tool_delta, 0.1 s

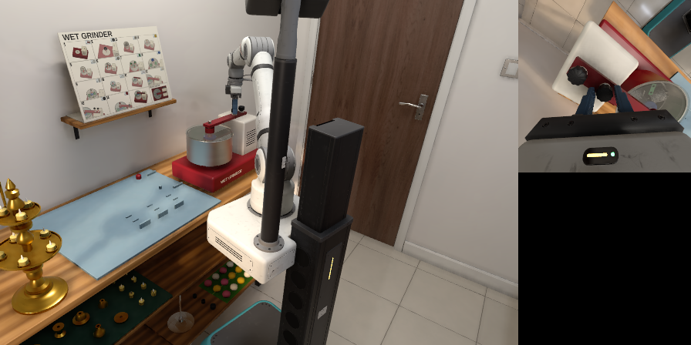R -81 547 1683, 0 100 0, 13 0 -99, 36. Base. Camera 1611, 3 46 89, 100 -6 0

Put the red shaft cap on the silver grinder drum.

R496503468500501498500 B500500500
